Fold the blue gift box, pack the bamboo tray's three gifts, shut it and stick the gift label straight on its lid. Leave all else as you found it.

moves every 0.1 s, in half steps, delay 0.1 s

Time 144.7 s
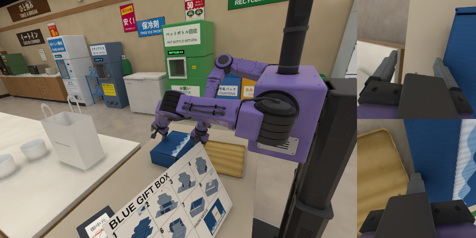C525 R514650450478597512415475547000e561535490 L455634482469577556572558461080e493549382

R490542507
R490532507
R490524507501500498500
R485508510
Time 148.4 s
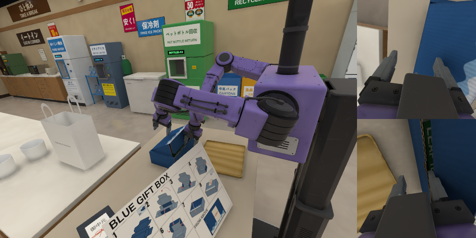C525 R505642455479597512415476547050e562532490 L465622467484594530586528457080e491538375

L513522489
L513522491
L510524493
R498492499 L510524494
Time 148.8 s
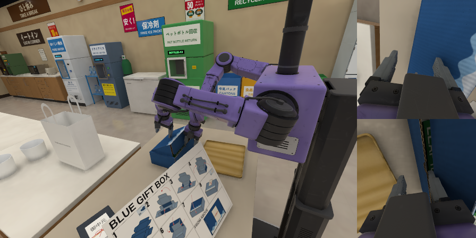C525 R506643455480597511415477547049e562532490 L468624465487595527587524457079e491538375

R501476498e509488507
R508460494 L505516497
R527454485
R547452474 L502514499
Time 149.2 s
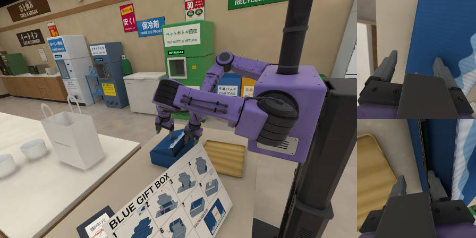C525 R506641454480597512415477547049e563531490 L469627464487596526587524457080e491538375

R562446465e527446499 L505520497e496514499
R564440464 L505526497
R549452474 L505530497
L505532497
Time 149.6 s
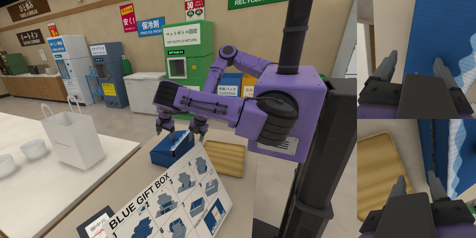C525 R514632450479597512415476547050e567523490 L469629464487596526587523457080e490540375

L502532499
L500526500
L500518500
L500508500
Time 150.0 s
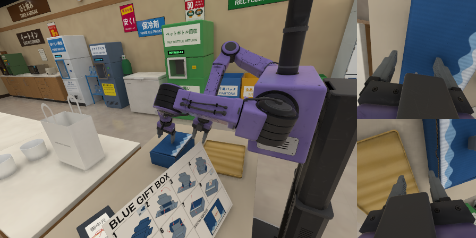C525 R518629448479597512415476547050e569520490 L470634464487596526587523457080e490542376

L500492500
L500474500
L498444499
L498422499
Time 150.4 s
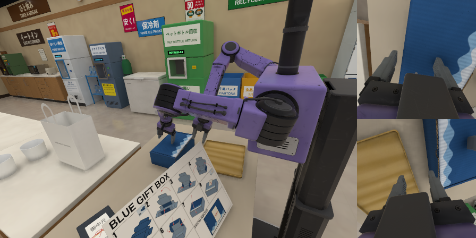C525 R518629448479597512415476547050e569520490 L470633464487596526587523457080e490542376

L500434500
hold
hold
hold
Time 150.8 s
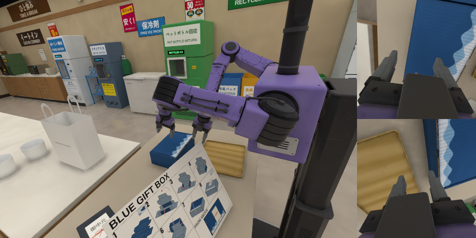C525 R518629448479597512415476547050e569520490 L470623463487596526587524457080e491536374

R500500500
hold
hold
hold
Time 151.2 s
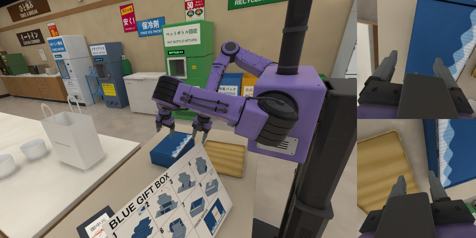C525 R518629448479597512415476547050e569520490 L470623464487596526587524457080e491535374

R501494498489510501485 L500490500500500500460
R499488498479520500500 L500482500500500500460e498496493
R497480497465532501500 L500470500500500500460e498490491
R495474495454542502500 L500462500500500500460e499486489
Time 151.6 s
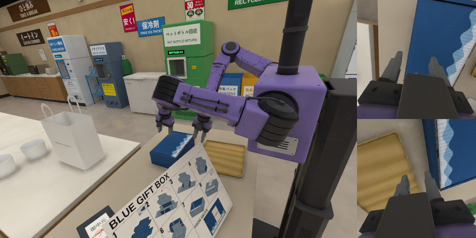C525 R518628448479597509417478551035e570520492 L470622463487596526587524457044e491535374

R488472492446550502500 L500454500500500500465e501480490
R480470490441554502500 L502448501e503476488
R469472491441556504500 L502442499e504474487
R462472494441558504500 L501436496
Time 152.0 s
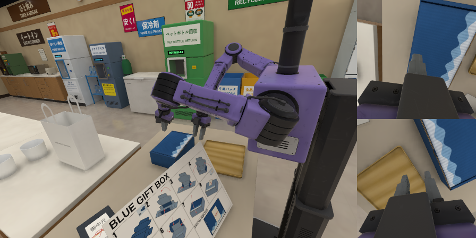C525 R516624446478597487433494574035e578523501 L470615464487596526587524457000e491532372

R454472500442558507500 L504434487498500499500
R447470504442558507500 L509436475496500499500
R441470511442558509500e535546537 L515444463493500496500
R435470517442560509500e534546534 L517452453491500495500
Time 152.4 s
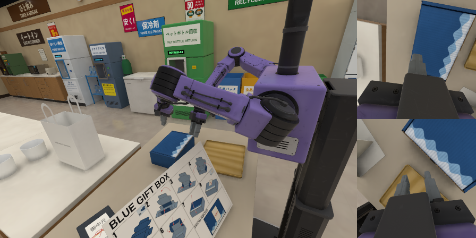C525 R509619446467588466460520589035e585529509 L470605462487596526587523457000e491527369

R430472528443560511500e529544529 L519460445489500495500
R428474536445560512500e523534521 L523466440487500494500
R427476546444560514500e519528516 L523468438487500494500
R426478556446562516500e507514506 L524470436488502492500
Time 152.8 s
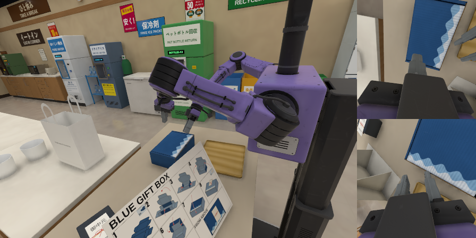C525 R499615450449573454488547588035e590535514 L473598454489597521588519456000e492521363

R426482565445562518500e493498496 L523468438488502492500
R428484573447560519500e482488489 L522468436488500492500
R430488587449560521500e482496491 L522470436487500494500
R433490598450562523500 L522470436487500494500
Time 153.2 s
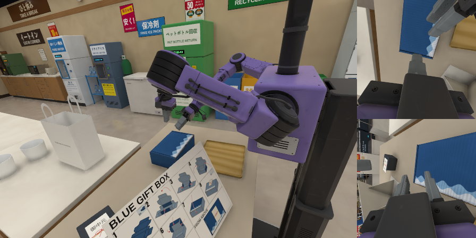C525 R487612459428553455510571570035e590537514 L477593444493599515588513454000e492517356

R441496608449562525500 L523470438487500494500
R449502615451562528500 L525470439488500492500
R458512621453562528500 L522470442488500492500e507486460
R467518626454562531500 L519472445489500495500
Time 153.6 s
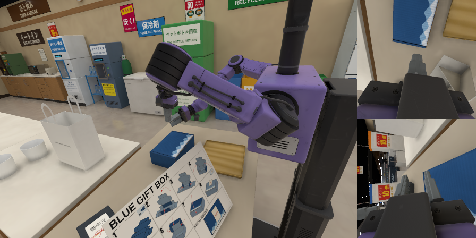C525 R477611475410532471518589542035e588541514 L481588434496600508588508453000e494513349

R476526624457562534500 L518476451489500495500
R486536619459558534500 L516478457491500495500
R493538602466552532500 L515482463493500496500
R498536582474542526500 L510484470495500496500
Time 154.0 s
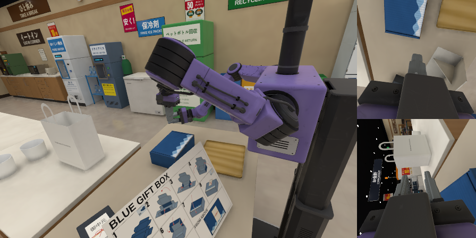C525 R472614494401511497511599513035e588553515 L484584426498600503588503453000e495511343

R500524552483528516500 L508490479
hold
R500506508 L502498494498500499500
R501502502499502502500
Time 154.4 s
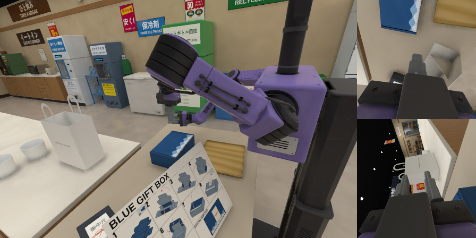C525 R472619505401501515501600500035e586561513 L485582422500600501588501453000e496510340

L500500500
R500500500
hold
B500500505
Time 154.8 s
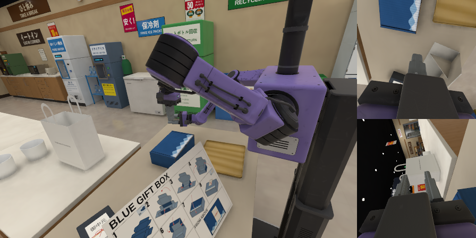C525 R472619505401500516500600500035e586562513 L485582422500600500588500453000e496510340

B499500514
B499500525
B498500535
R497500495 L499500496 B497500545
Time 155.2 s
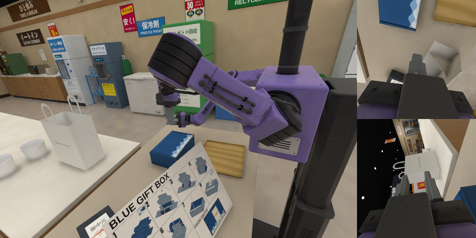C525 R468619501401500512500600500035e581562512 L484582418500600500590500456000e498510336

B497500553
R499498496 B497500560
B497500566
L501500498 B496500572
